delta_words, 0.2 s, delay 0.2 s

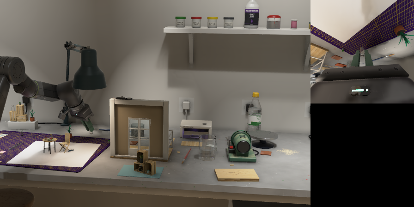R -296 559 2038, 34 86 37, -73 0 69, 14. Base. Camera 624, 0 21 98, 100 -1 0

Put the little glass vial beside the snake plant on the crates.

R left 21 up 40 near 82 tipaway 2 ccw 3 tipright 1 close 2 B500500500
